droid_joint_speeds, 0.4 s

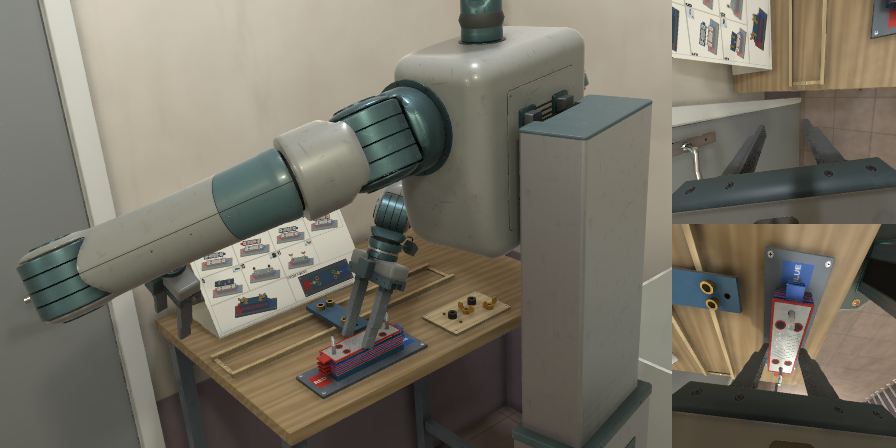R joints 70 27 -122 128 -149 51 -137, 364 3 66, 8 44 -89, -98 19 0, 55. L joints 64 59 -87 118 -132 59 -26, 600 271 160, 44 -17 -88, -89 4 -45, 68. Torso joints 896. Base. Camera -593 990 864, 66 -66 -37, -73 -68 -9

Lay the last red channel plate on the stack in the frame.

[0.00, 0.00, 0.00, -0.01, 0.00, 0.00, 0.00, 0.67, 0.00, 0.00, 0.00, 0.00, 0.00, 0.00, 0.00, 0.47, 0.000, 0.000, 0.000, 0.000]
